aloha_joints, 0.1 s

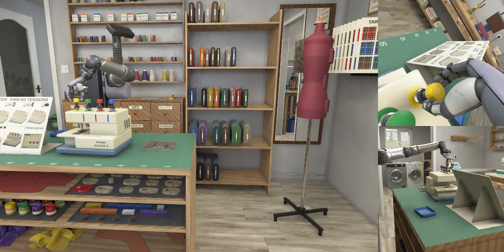R joints 98 45 -107 66 59 -82 56, 74 -687 261, 2 0 -100, -98 -19 -2, 33, tips 13 17 105, 20 62 105, 5 62 105, -8 36 49. Torso joints 793. Base. Camera 722 -1871 388, -7 98 -21, 100 8 0
[1.715, 0.792, -1.859, 1.144, 1.032, -1.424, 0.981, 0.41, 0.013, 0.017, 0.105, 0.020, 0.062, 0.105, 0.005, 0.062, 0.105, -0.008, 0.036, 0.049, 0.793, 0.000, 0.000, 0.000]

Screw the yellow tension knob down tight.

[1.847, 0.641, -1.805, 1.462, 1.185, -1.037, 0.290, 0.45, 0.013, 0.014, 0.105, 0.020, 0.063, 0.105, 0.005, 0.064, 0.105, -0.008, 0.034, 0.053, 0.791, 0.000, 0.000, 0.000]
